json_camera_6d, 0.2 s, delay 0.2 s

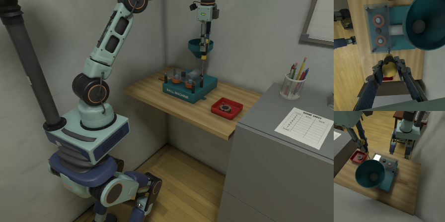R 184 -318 1049, 3 82 57, 49 -51 71, 32. Base. Camera 1425, -2 -82 -57
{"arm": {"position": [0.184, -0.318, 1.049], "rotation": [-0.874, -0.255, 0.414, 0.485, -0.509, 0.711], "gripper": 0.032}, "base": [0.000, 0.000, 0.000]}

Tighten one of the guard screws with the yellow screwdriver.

{"arm": {"position": [0.185, -0.313, 1.052], "rotation": [-0.679, -0.401, 0.615, 0.734, -0.404, 0.547], "gripper": 0.023}, "base": [0.000, 0.000, 0.000]}
